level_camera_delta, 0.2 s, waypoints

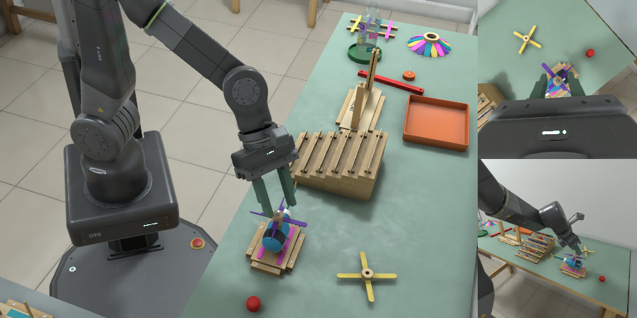R 72 754 688, 28 85 -44, -84 0 -55, 41. Camera 1685, 0 68 73, 100 0 0

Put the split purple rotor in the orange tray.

R501515501500500500500
